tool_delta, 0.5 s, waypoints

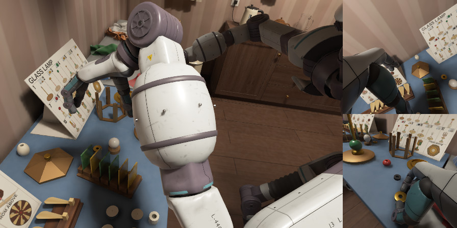R 53 731 1067, 9 90 -42, -93 -7 -35, 16, tips 25 31 133, 26 81 136, 9 54 93. L -125 368 468, 0 100 0, 100 0 -6, 119, tips 22 14 152, 30 -130 154, 6 -130 154. Base. Camera 1481, 8 61 79, 99 -14 0

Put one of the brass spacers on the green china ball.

R500501502499500500484t499504499i501496498m500500495 L500499501 B500500500
